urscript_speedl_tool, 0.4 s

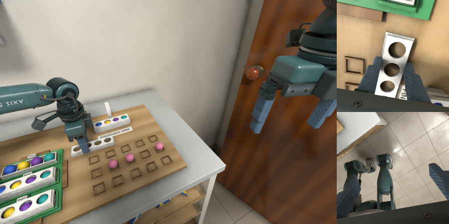R 222 194 235, 0 100 0, 99 0 12, 110. L -284 414 384, -1 100 0, -42 0 91, 36. Base. Camera 450, 0 58 81, 100 0 0

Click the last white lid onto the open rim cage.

speedl(in_tool([0.000, 0.000, 0.000, 0.00, 0.00, 0.00]), a=5) # right
rq_move(0) # right
speedl(in_tool([0.080, -0.009, -0.105, 0.00, 0.00, -0.02]), a=5) # left
rq_move(182) # left
set_base([0.000, 0.000, 0.000])
